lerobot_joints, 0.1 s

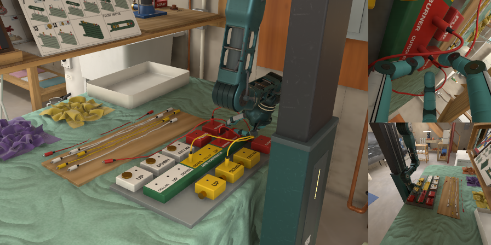R joints 93 -19 108 12 -90 -92, 208 -189 890, 79 -3 -61, 61 -2 79, 25, tips 0 -19 152, 21 12 154, -17 10 153. Torso joints 825. Base. Camera -465 1075 1549, 53 -74 -42, -81 -59 2
{"j1.pos": 93.3, "j2.pos": -18.8, "j3.pos": 108.1, "j4.pos": 12.2, "j5.pos": -89.5, "j6.pos": -91.7, "grip.pos": 17, "thumb_x.pos": 0.0, "thumb_y.pos": -18.6, "thumb_z.pos": 152.3, "index_x.pos": 21.2, "index_y.pos": 12.3, "index_z.pos": 154.2, "middle_x.pos": -17.1, "middle_y.pos": 9.8, "middle_z.pos": 153.0, "t1.pos": 824.9, "forward.pos": 0.0, "left.pos": 0.0, "turn_left.pos": 0.0}

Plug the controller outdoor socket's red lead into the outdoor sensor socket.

{"j1.pos": 103.2, "j2.pos": -18.1, "j3.pos": 116.9, "j4.pos": 14.2, "j5.pos": -98.2, "j6.pos": -102.3, "grip.pos": 12, "thumb_x.pos": 0.0, "thumb_y.pos": -17.6, "thumb_z.pos": 152.3, "index_x.pos": 16.2, "index_y.pos": 9.3, "index_z.pos": 152.2, "middle_x.pos": -16.0, "middle_y.pos": 8.8, "middle_z.pos": 152.0, "t1.pos": 824.9, "forward.pos": 0.2, "left.pos": 0.0, "turn_left.pos": 0.0}
